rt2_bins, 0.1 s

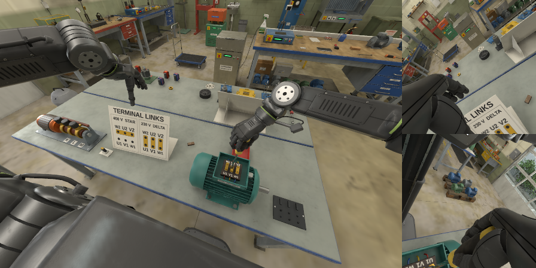R 425 -19 413, -2 2 -100, -64 77 2, 19, tips 16 23 104, 18 52 105, 3 56 105, -11 47 101, -23 50 92. L 444 372 527, 0 0 -100, -98 -21 0, 81, tips 13 10 103, 18 -89 104, 3 -90 105, -11 -90 102, -24 -88 86. Base. Camera 128 29 800, 61 21 -77, 33 -94 0

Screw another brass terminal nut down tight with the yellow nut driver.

0 128 128 128 128 128 128 243 128 128 128 128 128 128 128 128 128 128 128 128 128 128 128 128 127 128 128 128 128 0 128 128 128 128 128 128 128 128 128 128 128 128 128 128 128 128 128 128
